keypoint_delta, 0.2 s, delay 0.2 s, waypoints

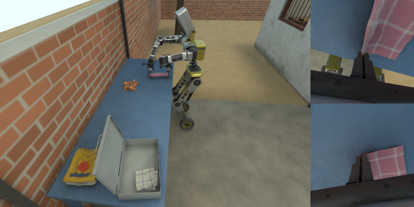R -88 970 1669, -17 98 8, -6 -9 99, 2. L 150 970 1683, 15 98 10, -7 -9 99, 2. Base. Camera 1013, -1 65 76, 100 1 0

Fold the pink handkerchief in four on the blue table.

R502515457500501496499500505 L501516458500499504500500495 B500500500
